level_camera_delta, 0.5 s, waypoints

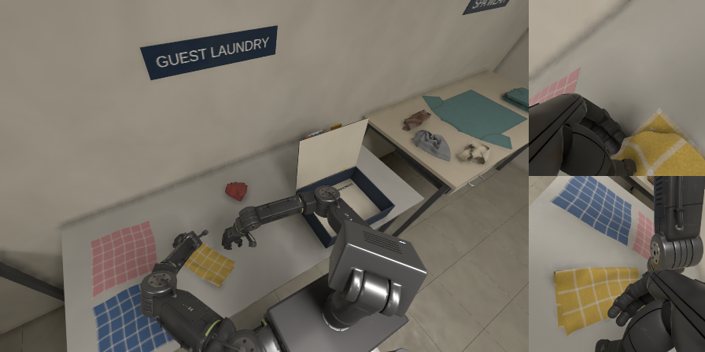R -77 944 404, 17 98 3, -97 17 -15, 24, tips 13 21 105, 17 58 105, 4 57 105, -10 58 102, -23 59 91. L -315 1103 469, 4 100 -3, 81 -5 -58, 16, tips 13 -26 105, 18 -55 105, 3 -53 105, -11 -52 102, -24 -54 92. Base. Camera 1116, 4 77 64, 100 -5 0

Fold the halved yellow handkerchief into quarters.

R500500500t500499500r500500500l500500500 L505501497500500500485t500490500i500510500m500510500r500511500l500511500 B500500500
